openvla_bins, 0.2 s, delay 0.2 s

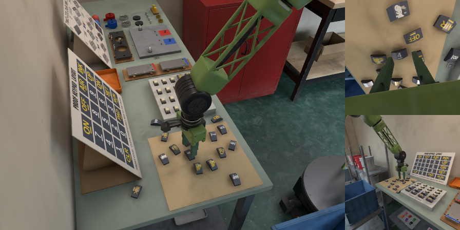R 57 115 924, 1 71 71, -44 -64 64, 46. Base. Camera 1613, 0 -71 -70

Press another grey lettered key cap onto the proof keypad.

128 128 128 128 128 128 112 128 128 128
